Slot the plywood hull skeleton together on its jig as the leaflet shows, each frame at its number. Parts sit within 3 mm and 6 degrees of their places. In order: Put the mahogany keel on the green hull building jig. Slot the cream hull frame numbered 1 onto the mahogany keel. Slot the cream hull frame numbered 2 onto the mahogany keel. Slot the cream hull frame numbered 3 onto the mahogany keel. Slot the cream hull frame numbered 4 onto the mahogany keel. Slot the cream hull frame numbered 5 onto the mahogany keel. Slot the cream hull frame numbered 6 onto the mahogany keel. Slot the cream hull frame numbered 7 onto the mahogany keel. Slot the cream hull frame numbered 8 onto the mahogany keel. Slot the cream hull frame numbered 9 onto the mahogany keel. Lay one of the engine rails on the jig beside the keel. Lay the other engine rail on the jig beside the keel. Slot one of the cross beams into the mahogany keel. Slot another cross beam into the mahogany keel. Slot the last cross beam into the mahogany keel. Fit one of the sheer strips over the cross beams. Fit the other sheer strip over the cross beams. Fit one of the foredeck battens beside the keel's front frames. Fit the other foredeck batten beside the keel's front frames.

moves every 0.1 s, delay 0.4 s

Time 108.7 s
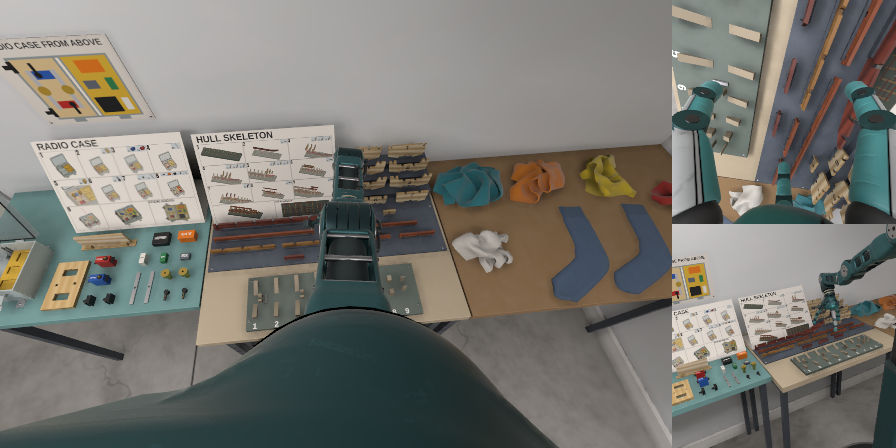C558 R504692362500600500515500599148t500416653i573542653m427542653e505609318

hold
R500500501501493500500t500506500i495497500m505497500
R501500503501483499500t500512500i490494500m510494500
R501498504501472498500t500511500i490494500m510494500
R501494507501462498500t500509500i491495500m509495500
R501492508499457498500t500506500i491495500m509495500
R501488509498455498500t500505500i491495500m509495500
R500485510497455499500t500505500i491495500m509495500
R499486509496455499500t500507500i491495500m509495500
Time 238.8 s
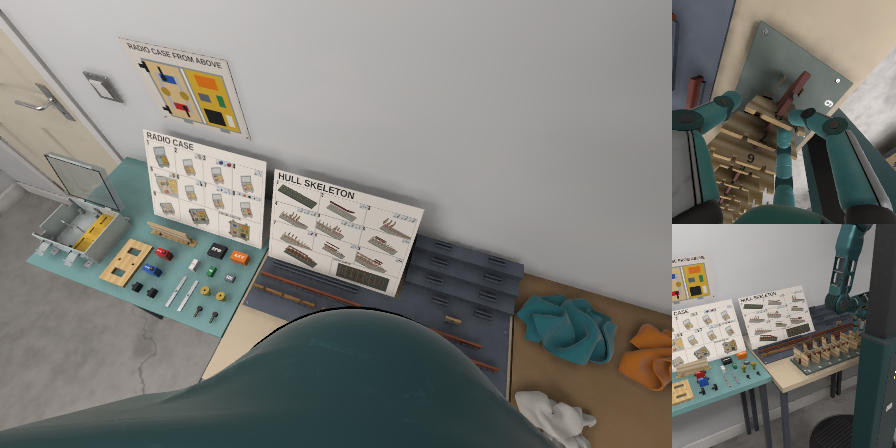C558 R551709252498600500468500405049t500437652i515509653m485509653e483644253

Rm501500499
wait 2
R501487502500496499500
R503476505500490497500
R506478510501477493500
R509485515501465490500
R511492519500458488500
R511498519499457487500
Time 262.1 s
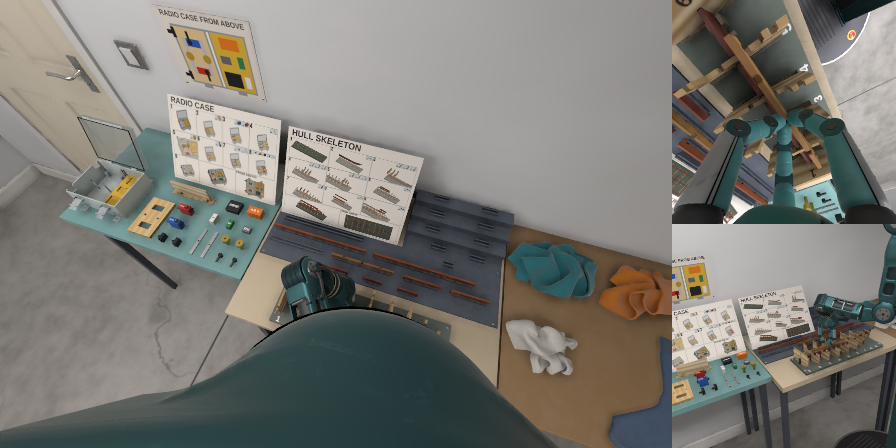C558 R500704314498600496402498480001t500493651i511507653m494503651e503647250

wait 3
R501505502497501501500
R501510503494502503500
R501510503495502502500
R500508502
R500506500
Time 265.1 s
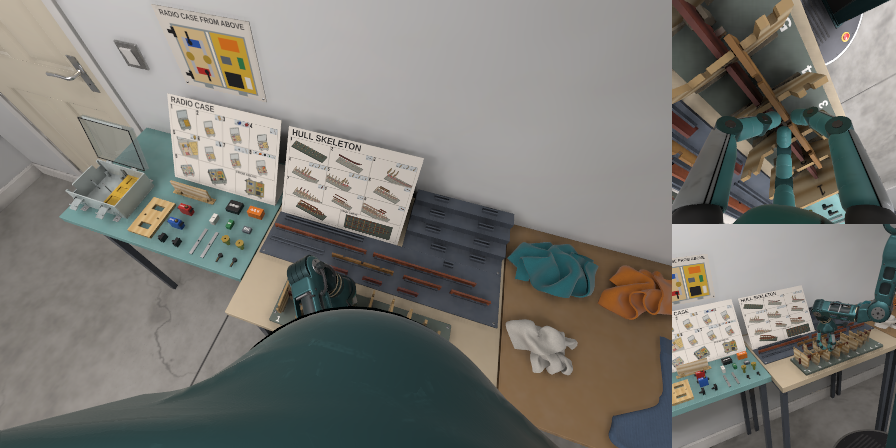C558 R500712315496599490402495482016t500486651i517510652m487508652e502646254

hold
R500489502500496501500t500495500i498499499m496502499
R500479505500491502500t500493500i500500499m494503499
R502478511501480504500
R504481519501470506500
R509485528502465507500
R514488535503465506500
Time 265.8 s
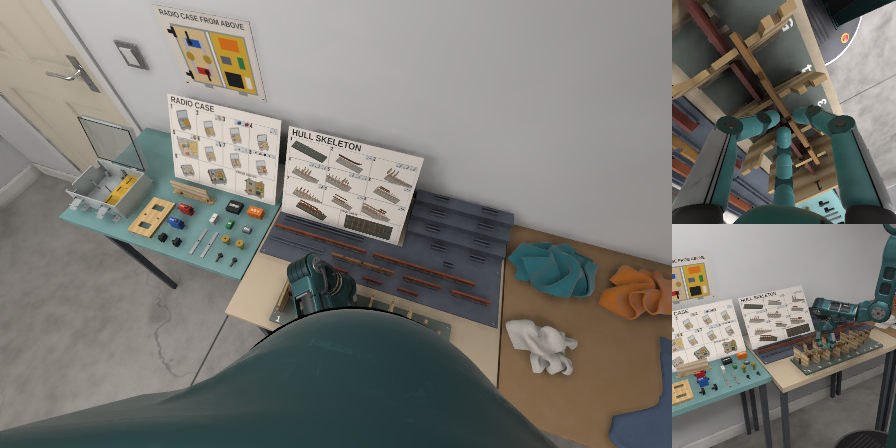C558 R500708316496599490403493476021t500482652i518510652m485509652e502646254

R519493542504467503500
R524499546505470501500
R528507546507474499500
R529514543508479497500
R527523534509484495500
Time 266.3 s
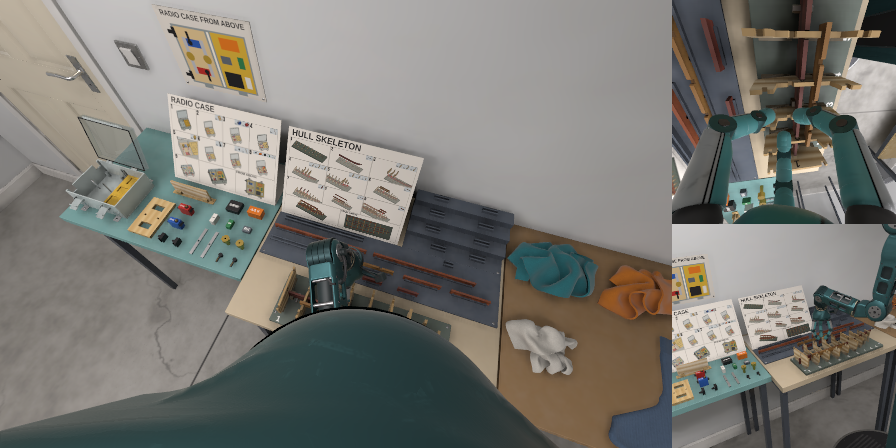C558 R505700332492599489435487425026t500479652i518511652m482511652e503646260

R522530524509489495500
R513529513506494497500
R505522505503497498500
R501513500
hold
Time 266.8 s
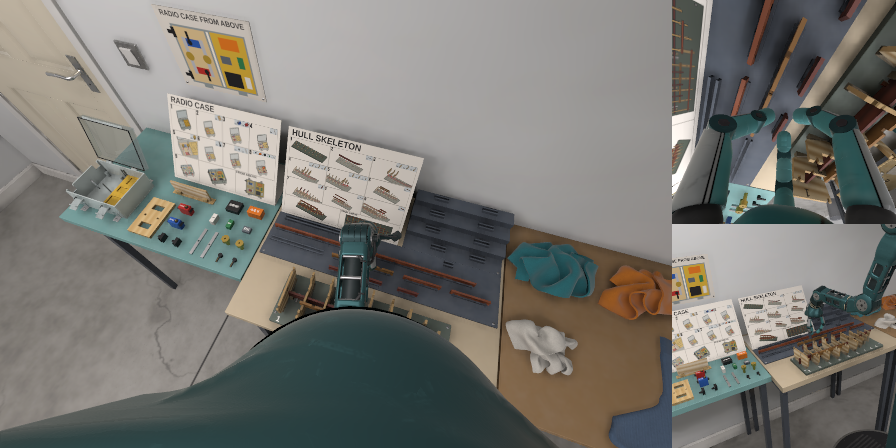C558 R519710353499600500466500406026t500479652i518511652m482511652e506643271

hold
hold
hold
hold
hold
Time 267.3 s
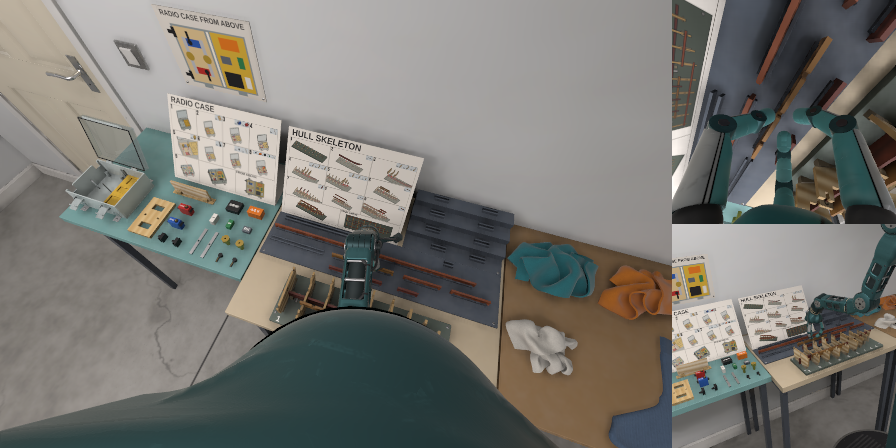C558 R521716354501600503468503405026t500479652i518511652m482511652e507643272

R500506501
R500512501501500500500
R500512501
R500508500
R500504500
R500502500
hold
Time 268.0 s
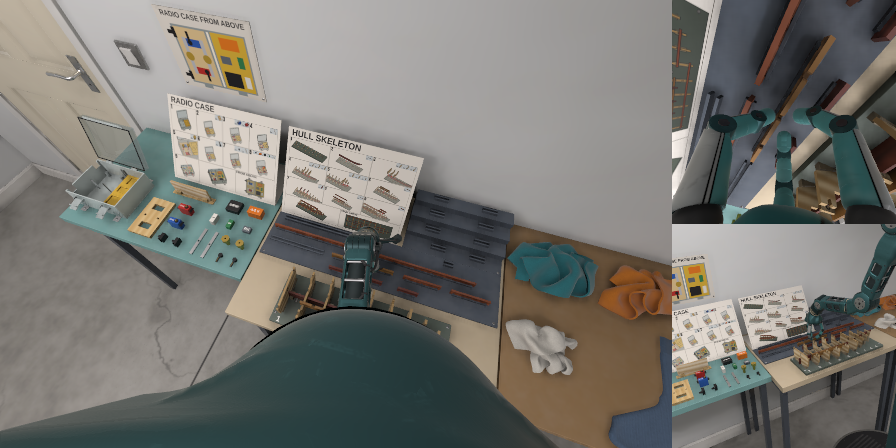C558 R521719355501600503468504405026t500479652i518511652m482511652e507643273

hold
Rt500502500i499499500m501499500
Rt500504500i497498500m503498500
Rt500504500
Rt500504500i497498500m503498500
Rt500504500i497498500m503498500
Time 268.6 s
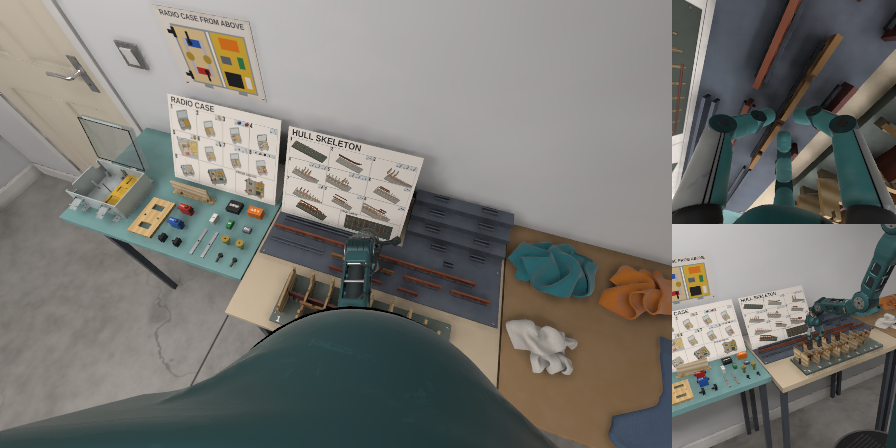C558 R521720355501600504468504405025t500479652i518511652m482511652e507642274

Rt500504500i497498500m503498500
Rt500504500i497498500m504498500
Rt500504500i496498500m504498500
Rt500499500m504498500
Rt500499500i501500500m504497500
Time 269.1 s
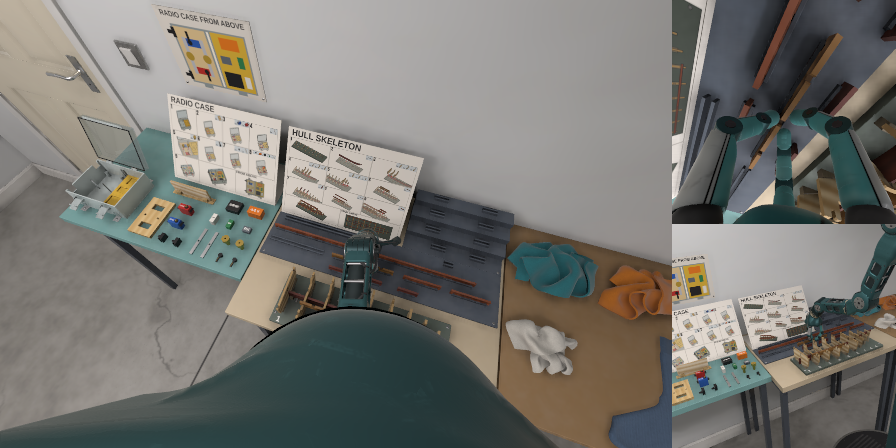C558 R521720355501600504468504405013t500486652i513508652m487508652e507642274

Rm505497500
Rm505497500
Rm506497499
Rt500505498i496497498m505497497
Rt500510495i489494494m511494492
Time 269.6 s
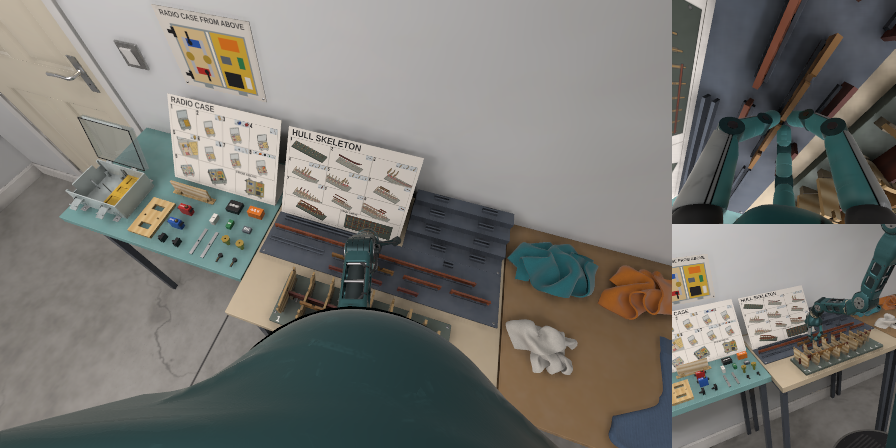C558 R521720355501600504468504405010t500485653i512507652m490506653e507642274

Rt500515492i483490490m516491487
Rt500515492m516491488
hold
hold
R500493500
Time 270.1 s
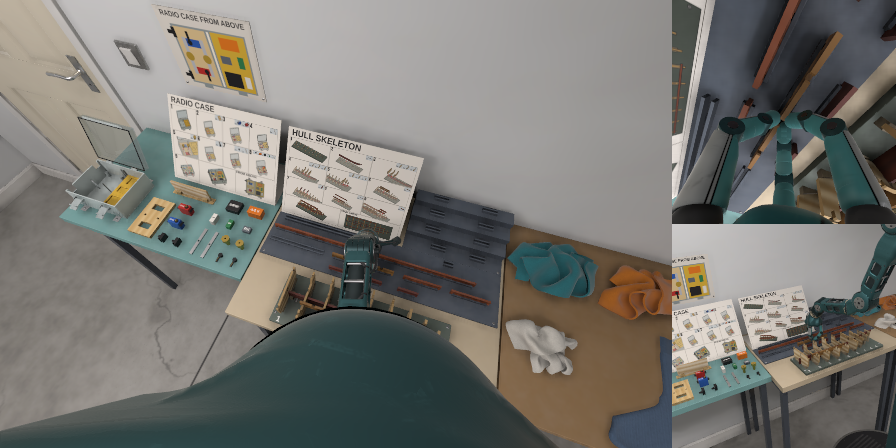C558 R521721355501600504468504405002t500486652i507504649m494503652e507642274

R499485498
R496480492501501501500
R492477484503503502500
R487473472504504502500
R482469463504504500500
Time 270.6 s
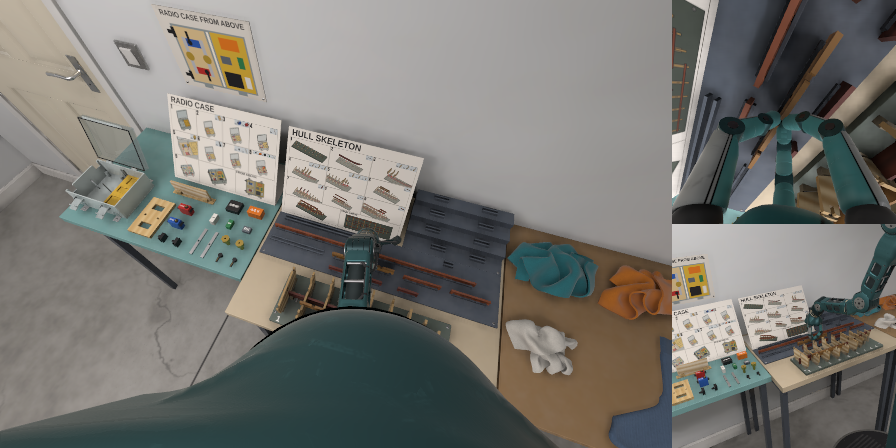C558 R521717354501600504468504405002t500487652i506504649m494503651e507643272

R476468458503500498500
R472471456500496496500
R472486456497495497500
R474503460496497500500
R483515473496499501500
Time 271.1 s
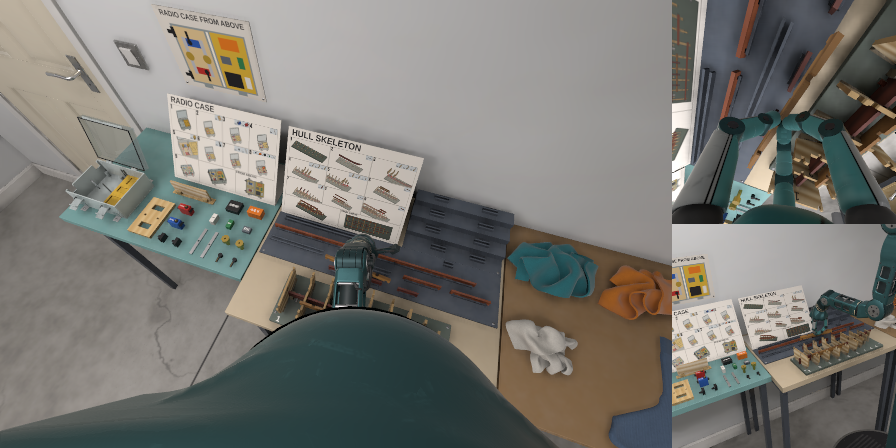C558 R513702339501599511464510407002t500487652i506504649m494503651e504647251

R492519487
R497514496499500501500
hold
hold
hold
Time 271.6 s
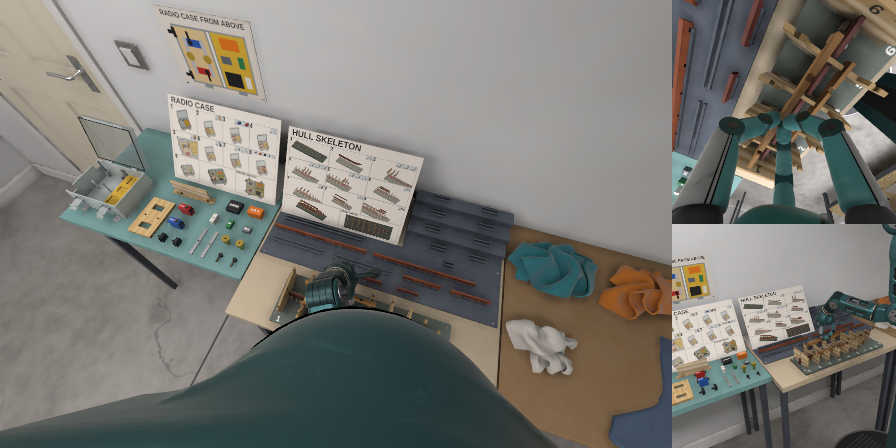C558 R502703322503600507469507405002t500487652i506504649m494503651e505646237

hold
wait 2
R500504500501500500500
R500509499
R500509499501499500500
R500507499
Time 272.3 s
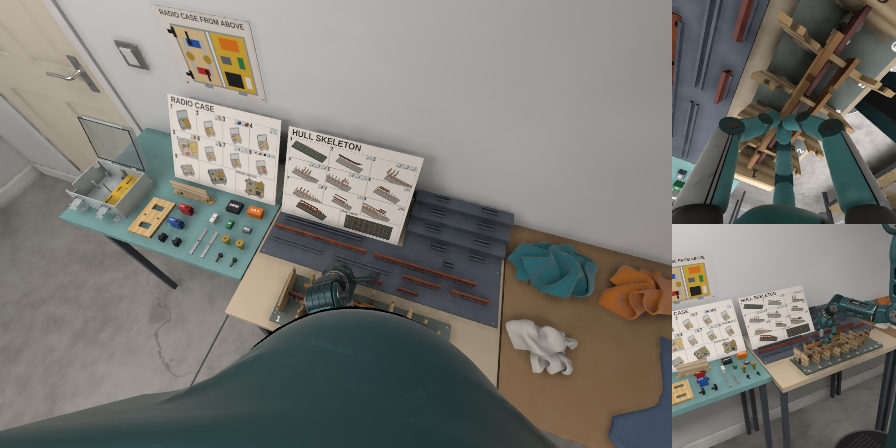C558 R502705322502600506469507405002t500487652i506504649m494503651e505646236

R500507500
R500507500
R500507500
R500506500
R500505500
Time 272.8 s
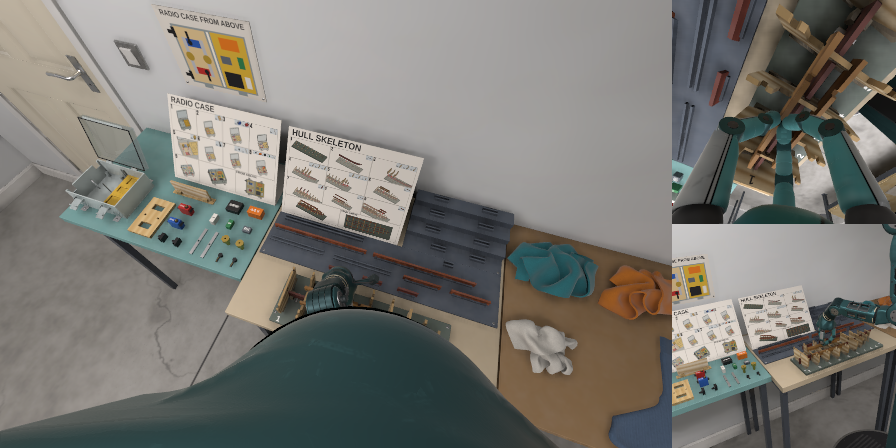C558 R502709322502600508469508405002t500487652i506504649m494503651e505646236

R500505500
hold
hold
hold
Rt500495499i506503504m496502500
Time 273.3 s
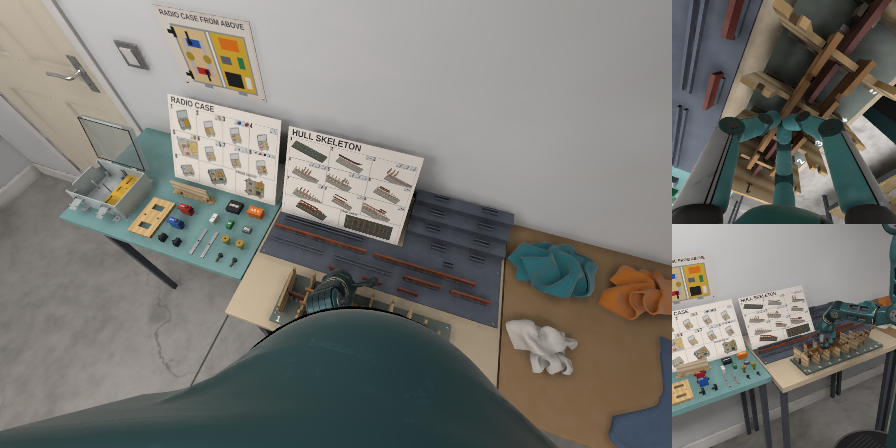C558 R502712322502600508470508405002t500487652i506504649m494503651e505646236

hold
Rt500495499
Rt500494500m496502500
Ri501501500m497502501
Rt500498501
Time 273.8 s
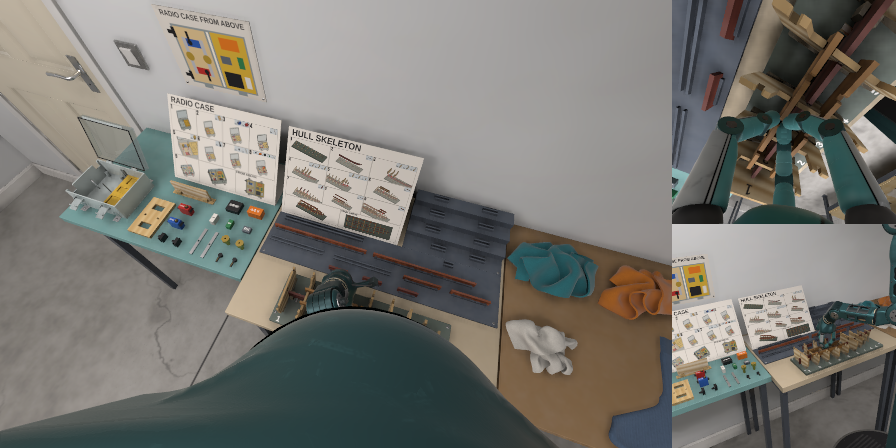C558 R502712322502600508469508405008t500483651i509505652m492504651e505646236

hold
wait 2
R502485501500501500500i506504500m493504501
R508471503500504499500
R526469509498511499500
R545477516497520498500
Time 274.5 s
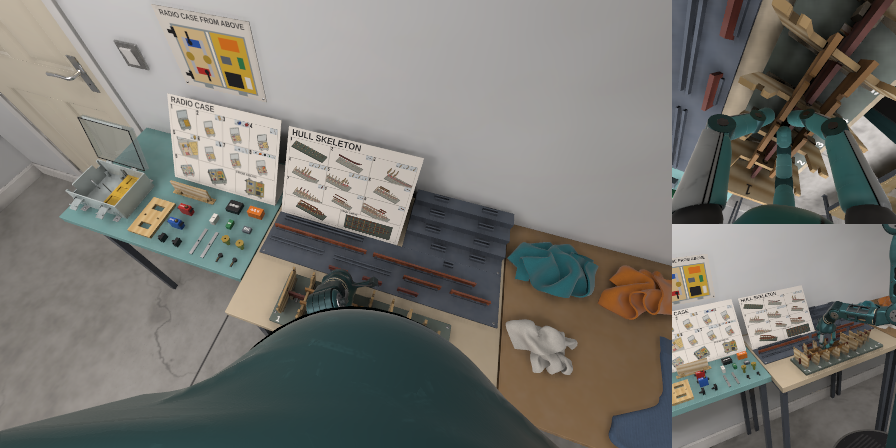C558 R502712322502600508469508405016t500478652i512507653m488507652e505646236

R556489520496531499500
R559499520496539500500
R556506518497544500500
R551510515498546500500
R546512511499547501500
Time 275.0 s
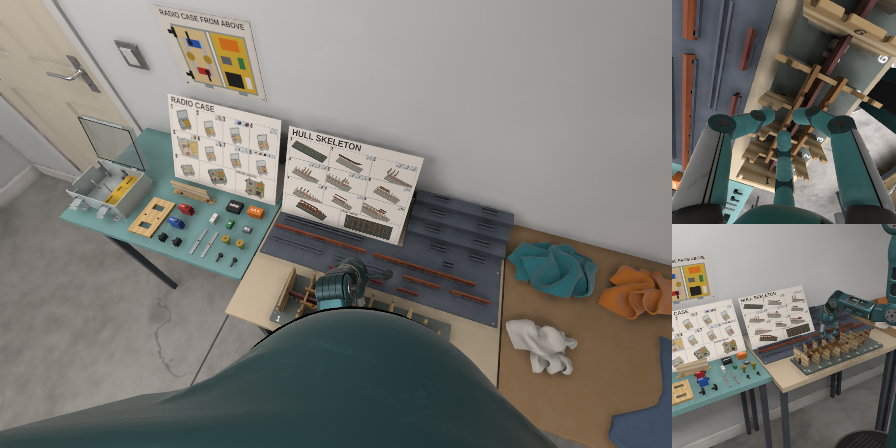C558 R516700327505600505449506414026t500478652i518510653m482511653e504647246

R543514506501547501500
R540518500501545500500
R535522495501541500500
R524522495501528500500
R512519496501515500500
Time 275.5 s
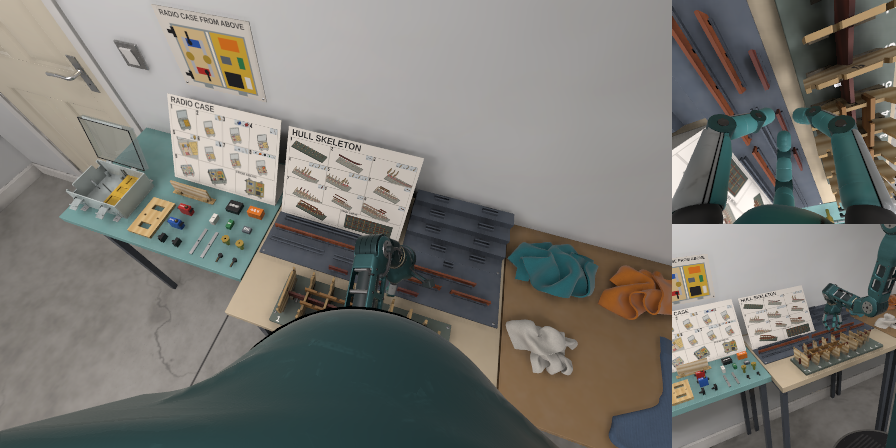C558 R543705334501600498402501479026t500478652i518510653m482511653e510644270

R504511498
R501504499500501499500
hold
hold
R500500500500500500500
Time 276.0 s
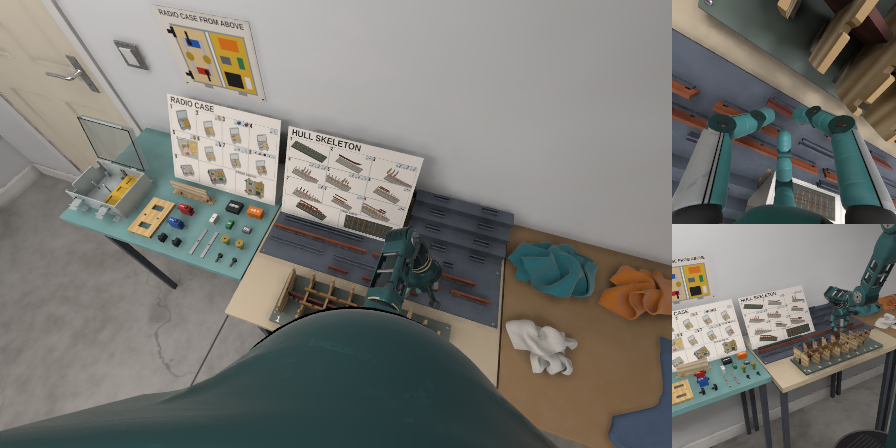C558 R556715333499600500405499531026t500478652i518510653m482511653e516640279

R500500500
hold
hold
Rt500493500i499499500m501499500
Rt500487503
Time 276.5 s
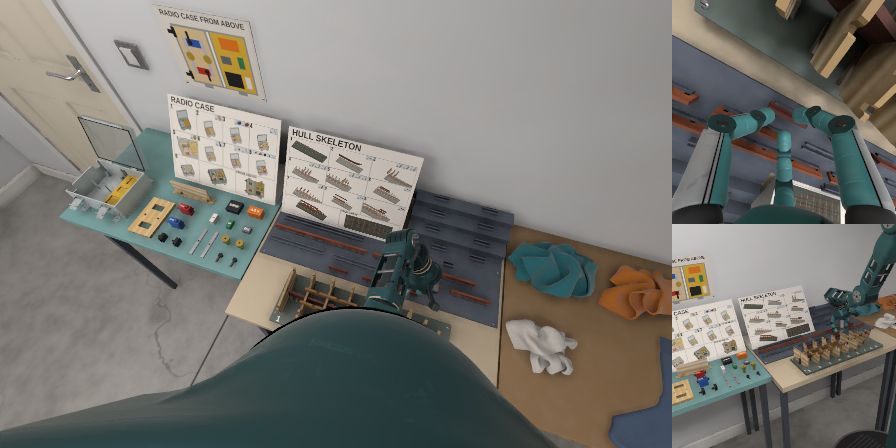C558 R556716333500600500405500532026t500478652i518510653m482511653e516640279

Rt500487503
Rt500487502
Rt500489501
Rt500490500
Rt500490500
Rt500490499
Rt500490499
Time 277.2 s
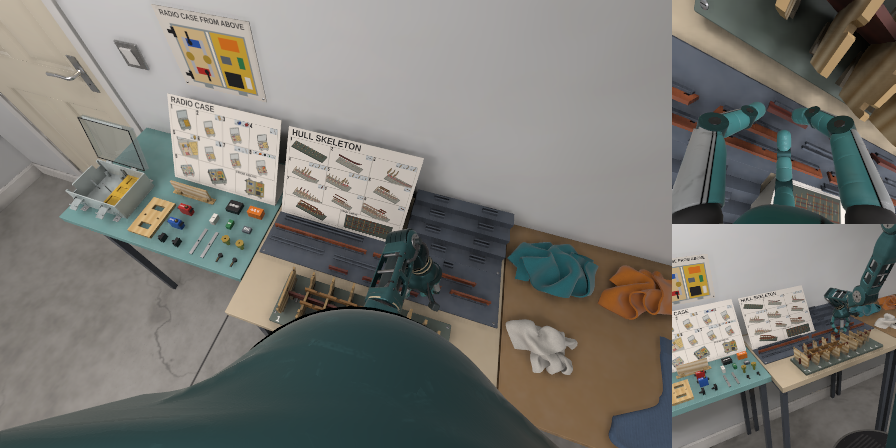C558 R556716333500600500405500531037t500460655i517510653m483510653e516640279

Rt500491499
Rt500491498
Rt500492498
R500501500
R499505500
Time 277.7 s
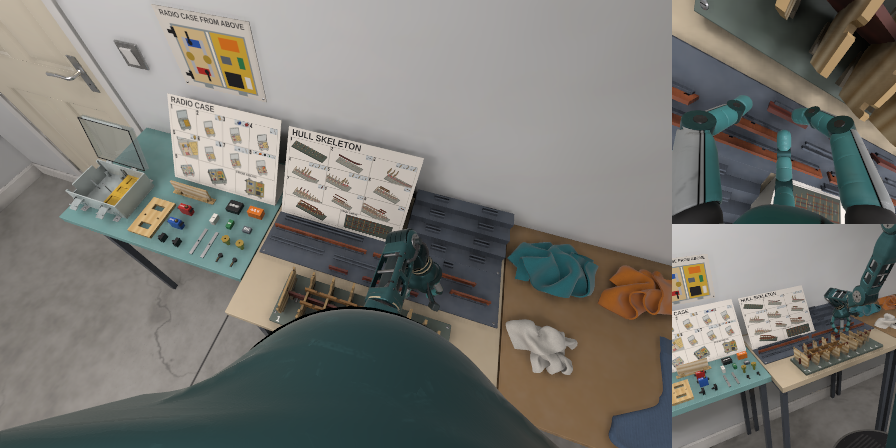C558 R556716333500600500405500531046t500446654i517510653m483510653e516640279

R499510500
R499511500
R500508500
hold
R500501500
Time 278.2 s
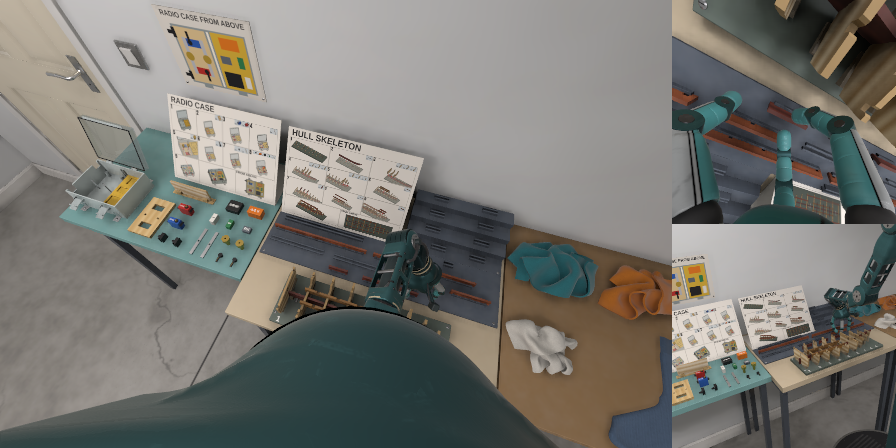C558 R556717333500600500405500531052t500437652i517510653m483510653e516639280

hold
hold
Ri493496500m508495500
Rm507496500
Ri493496500m508495500
Ri494497499m505497499
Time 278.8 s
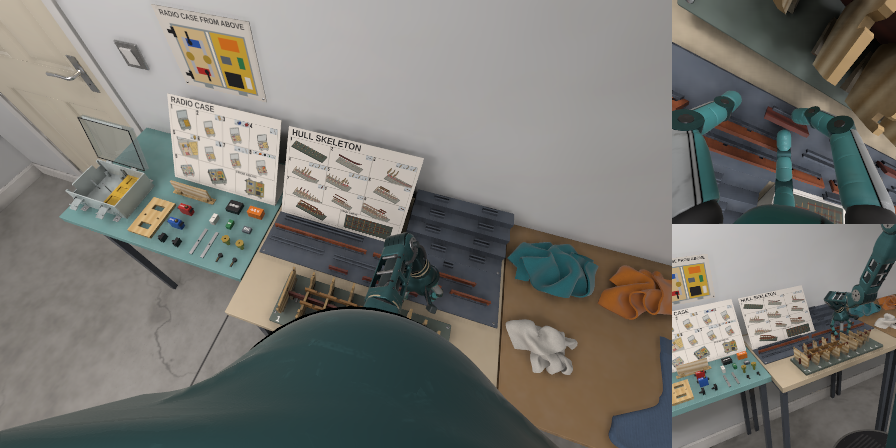C558 R556720333500600500405500531052t500437652i517510653m483510653e517639281

hold
Ri494497499m505497498
Ri492495498m508496497
Ri490494497m510494496
Ri489494495m512493494
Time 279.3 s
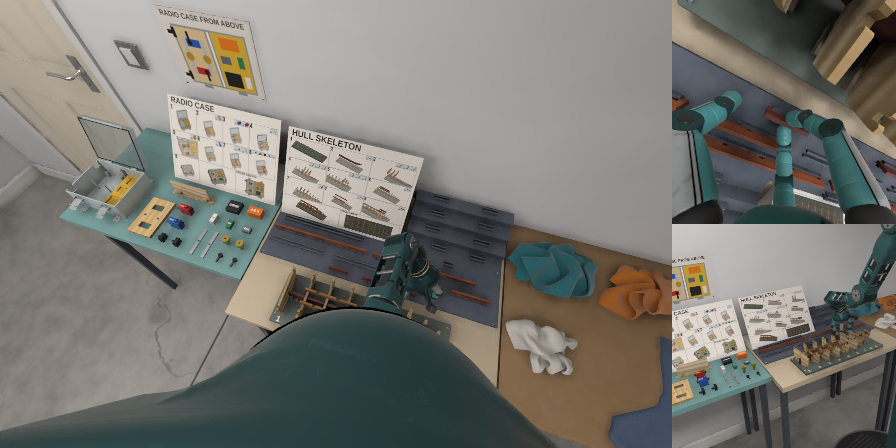C558 R556720333500600500405500531041t500437652i510506653m490506654e517639281

Ri488493493m513492492
Ri489494493m514492491
hold
R500499500
R500494500
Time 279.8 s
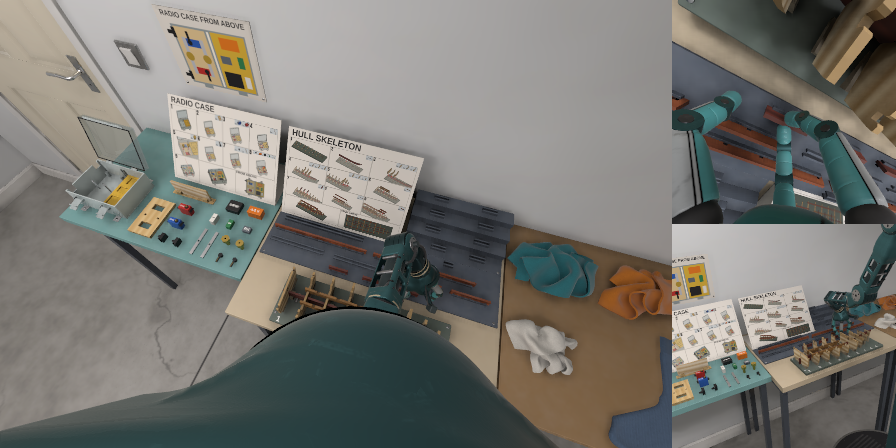C558 R556720333500600500405500531039t500437652i508505654m491505654e517639281

R499487500500498500500
R493480501497489500500
R486477502494478501500
R481477501491466503500
R477478498490459505500
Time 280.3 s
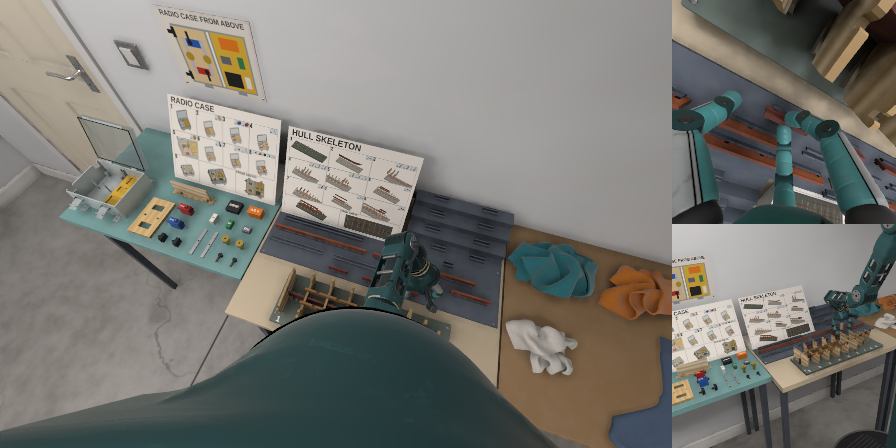C558 R555717333500600500405500530039t500437652i509505654m492505653e516639279

R474479494492456505500
R470479490494455506500
R461479487496456505500
R451480485500459505500
R443487484504467504500
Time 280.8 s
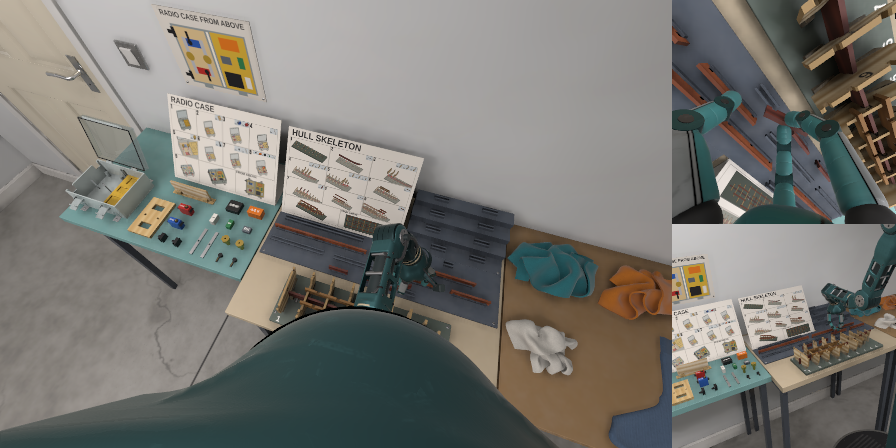C558 R545705331500599485405495470039t500437652i509505654m492505653e510643271

R439494485508474503500
R439502485510476504500
R445508485510478505500
R463515489507485504500
R481519495503492503500
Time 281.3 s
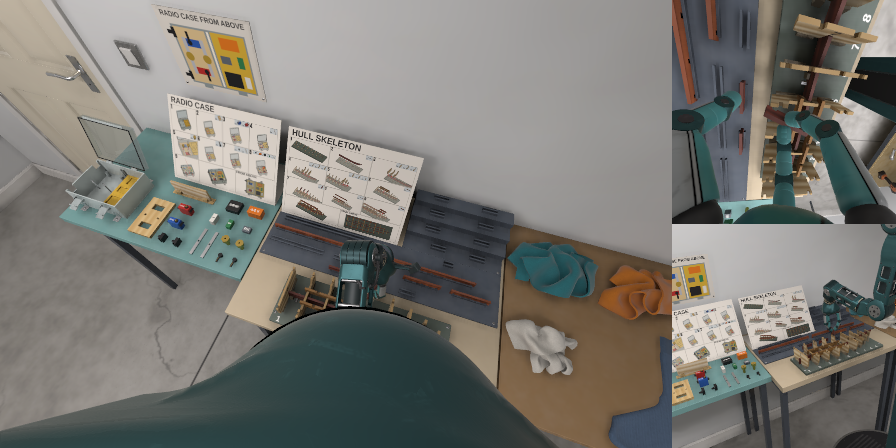C558 R515697323504600491450495414039t500437652i509505654m492505653e504647250

R492514499501497503500
hold
hold
hold
hold
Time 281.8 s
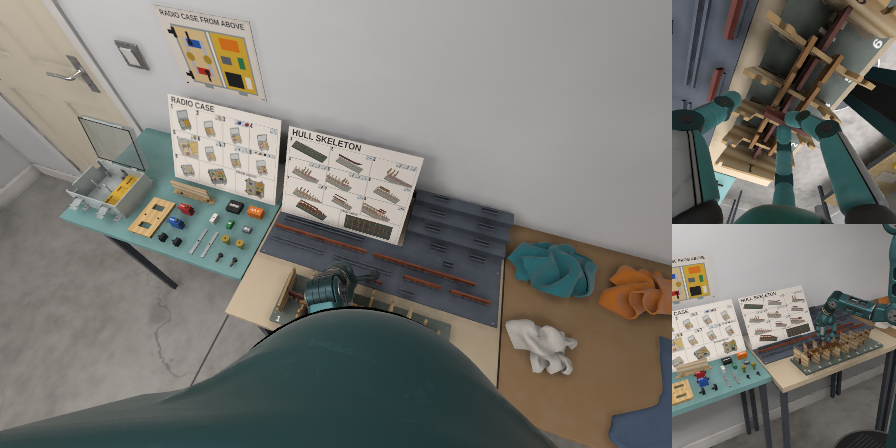C558 R501703320500600500469500405039t500437652i509505654m492505653e505646238

hold
hold
R500504499499499497500
R499506499499499495500
R499507500500499496500
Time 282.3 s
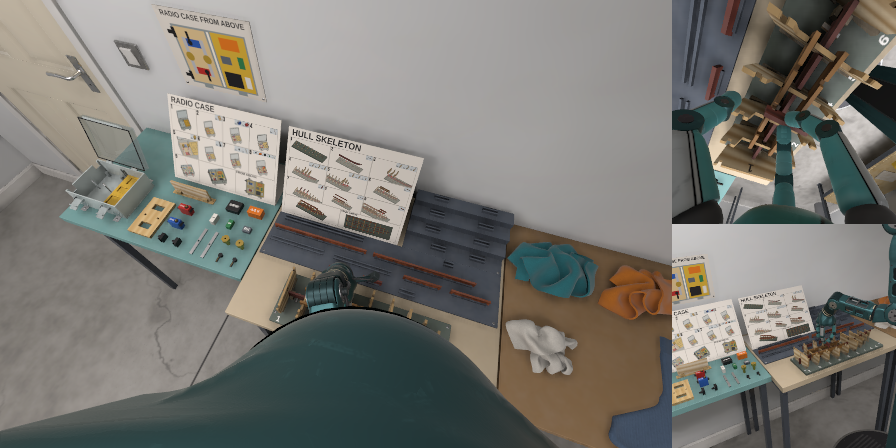C558 R501703320500600500468500405039t500437652i509505654m492505653e505646238

R500507500
R500508500
R500509500
R500508500
R500505500
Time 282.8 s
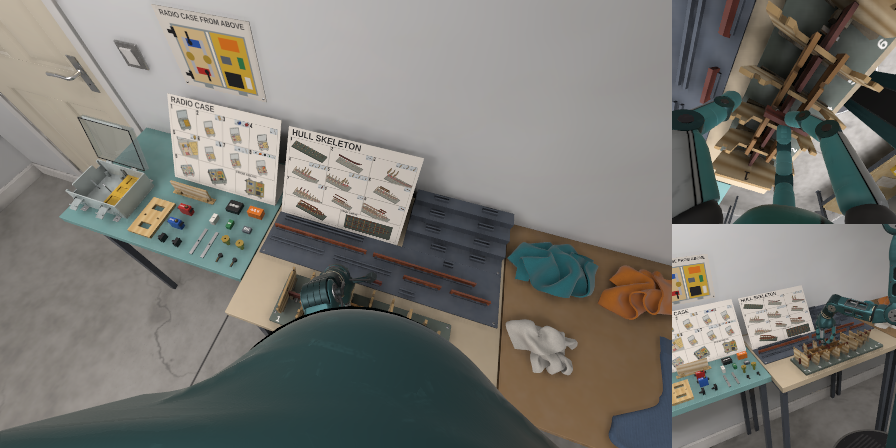C558 R501706319505600500470501405039t500437652i509505654m492505653e505646238

hold
hold
hold
Ri507504500m493504500
hold
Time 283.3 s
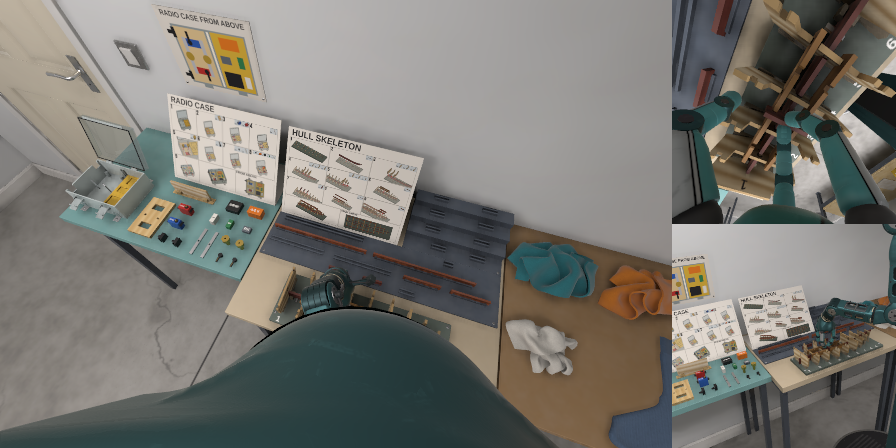C558 R501709319505600500470501405039t500437652i509505654m492505653e505646238

Ri507504499m493504499
Ri507504500m493504500
Ri503502500m496502500
Ri501501500m498501500
hold
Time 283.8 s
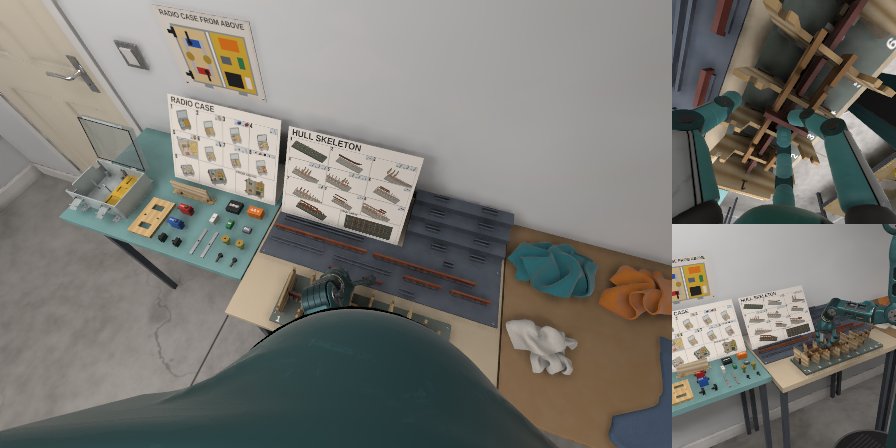C558 R501709319505600500470501405048t500437652i514508653m486508653e505646238

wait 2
R503488502500504500500
R508476506501509501500
R519477514503522503500
R528485521504534504500
R531494525504541505500
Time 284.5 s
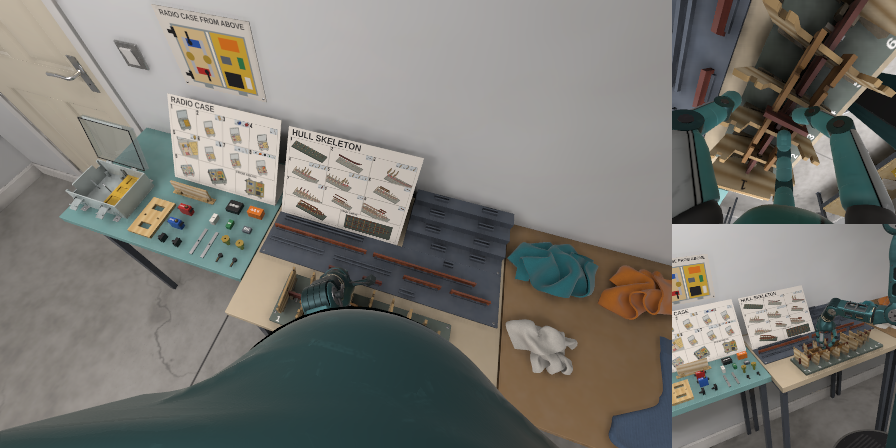C558 R502707319505600500468501405053t500437652i518510653m483510652e505646238

R529500526502543504500
R527506525500543503500
R525511522498543502500
R525516518497543501500
R524519516496541500500
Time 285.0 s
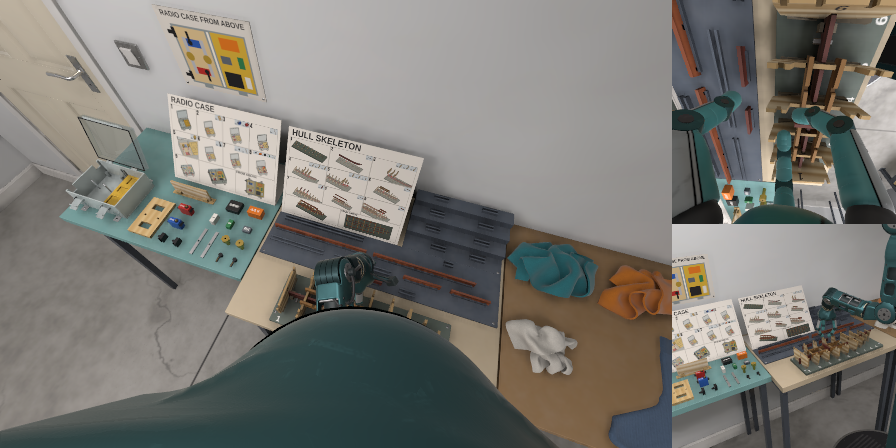C558 R514701330498600505419501441053t500437652i518510653m483510652e503647251

R520521512496536499500
R516521509497529498500
R510518505498519498500
R504513502499510499500
R501507500
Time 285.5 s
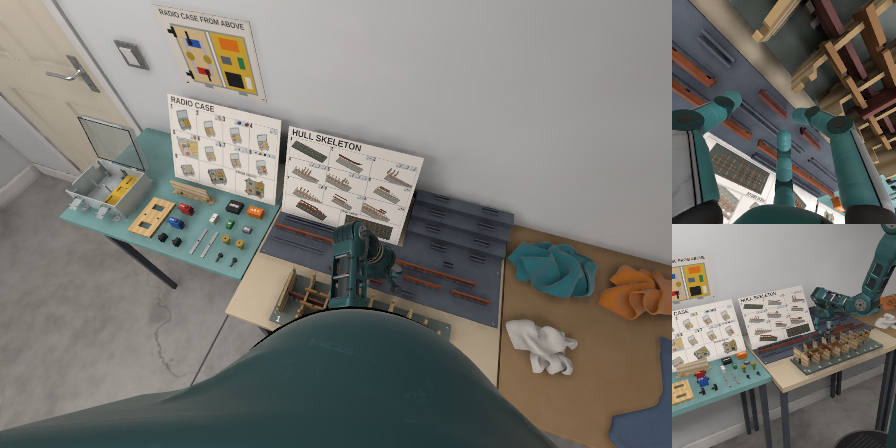C558 R528711340499600501402499518053t500437652i517510653m483510652e506642276

R500502500
R500501500500500500500
hold
hold
hold
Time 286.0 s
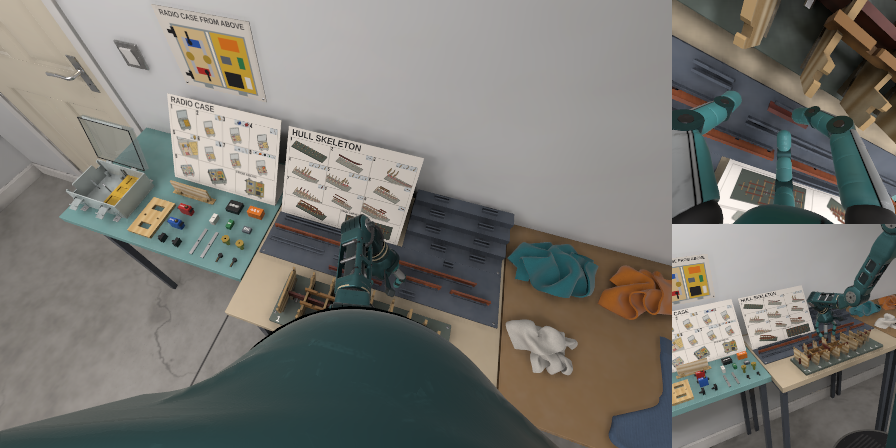C558 R530716341500600500405500531053t500437652i517510653m483510652e507638284

hold
R499505499
R498510499
R499510500
R500507501
